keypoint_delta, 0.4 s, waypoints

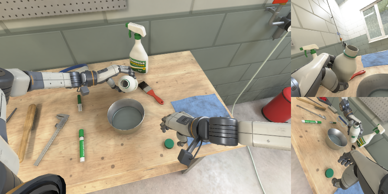R 96 508 210, 0 100 -1, -65 0 76, 54, tips 15 12 124, 21 82 125, 4 81 125, -12 82 122, -28 84 109. L -78 485 446, 67 74 6, -60 59 -53, 60, tips 17 -8 124, 21 -84 125, 4 -84 126, -12 -79 121, -28 -88 110. Camera 599, 0 80 61, 100 0 0

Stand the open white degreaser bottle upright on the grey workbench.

R500500500502500496497500503t500500500i500500500m500500500r500500500l500500500 L498500513517483489489510491t500464492i500522497m500511498r500504499l500500500
